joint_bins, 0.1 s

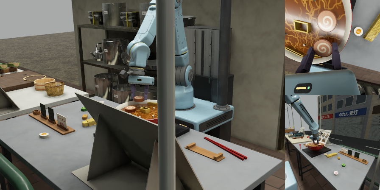R joints -20 10 -9 128 8 28 144, 463 100 136, 29 14 -95, 45 -89 1, 45. Torso joints 450. Base. Camera 1309 1106 540, -64 -72 -29, -74 67 -3

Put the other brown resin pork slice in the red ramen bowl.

127 130 128 129 129 125 131 129 128 128 128 128
